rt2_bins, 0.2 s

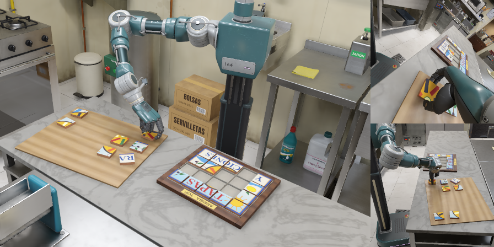R 342 -256 31, 0 0 -100, 15 99 0, 49, tips 15 15 124, 24 79 125, 6 79 125, -9 40 60, -21 39 54. Base. Camera 1572 273 897, -82 -26 -52, -34 94 6

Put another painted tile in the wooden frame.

0 131 136 140 128 128 141 163 128 128 128 128 128 128 128 128 128 128 128 128 128 129 127 128 128 128
